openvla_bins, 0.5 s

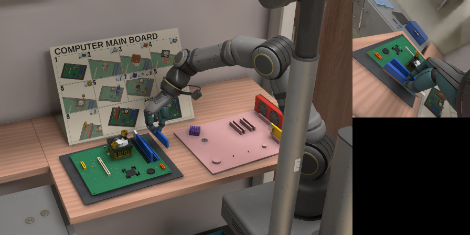R -58 35 1631, -1 85 52, -89 23 -39, 0, tips 13 30 104, 14 45 105, 6 37 55. Base. Camera 1831, 1 -85 -52

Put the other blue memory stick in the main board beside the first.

121 136 129 128 128 128 0 128 128 128 128 128 128 128 128 128 128 128 128
